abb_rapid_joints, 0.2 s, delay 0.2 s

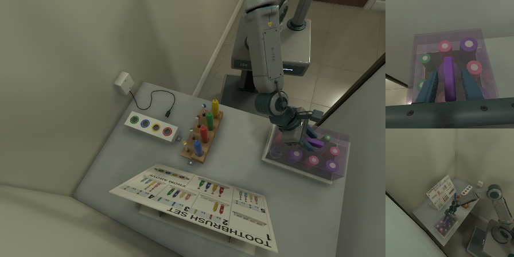R joints 23 36 35 106 -136 -39 -110, 581 193 125, 12 73 -68, 99 -16 0, 38. Torso joints 472. Camera 889 -54 775, -39 -20 -90, -24 96 -11
MoveAbsJ [22.5,36.0,34.5,105.8,-135.7,-39.4,-110.2], vmax, fine, tool0;
g_MoveTo 37.8;
Set_torso [472.4];

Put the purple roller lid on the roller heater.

MoveAbsJ [23.1,33.3,34.2,105.6,-136.0,-42.1,-108.5], vmax, fine, tool0;
